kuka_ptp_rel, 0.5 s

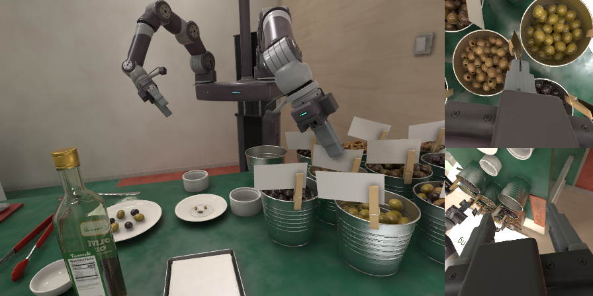R joints 3 33 22 96 62 56 -14, 456 -45 270, -3 73 -68, -61 -55 -57, 72. L joints 29 70 3 46 146 -60 -101, 516 570 205, -17 46 -87, 99 5 -16, 1. Torso joints 769. Camera 1052 690 376, -75 -60 -29, -61 79 -7

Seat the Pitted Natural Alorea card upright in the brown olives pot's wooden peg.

L: GRIP(0.4)
